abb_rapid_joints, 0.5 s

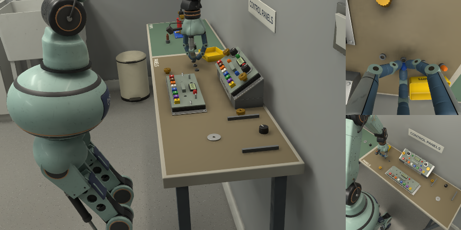R joints -23 28 113 -5 32 -43, 405 179 39, 0 0 -100, 34 94 0, 9, tips 0 -11 146, 12 7 146, -11 6 147. Torso joints 289. Base. Camera 231 -1361 542, 4 90 -43, 99 -8 -7
MoveAbsJ [-23.1,28.4,112.9,-5.5,32.3,-42.6], vmax, fine, tool0;
g_MoveTo 8.8;
Set_thumb [0.0,-11.3,146.3];
Set_index [11.6,6.9,146.0];
Set_middle [-10.8,6.1,146.5];
Set_torso [289.5];
Set_base [0.0,0.0,0.0];

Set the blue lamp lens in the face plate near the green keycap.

MoveAbsJ [-22.2,26.3,113.9,-5.1,33.4,-43.4], vmax, fine, tool0;
g_MoveTo 0.0;
Set_thumb [0.0,-6.1,143.8];
Set_index [6.5,4.0,143.7];
Set_middle [-4.0,2.0,143.0];
Set_base [0.0,0.1,0.0];
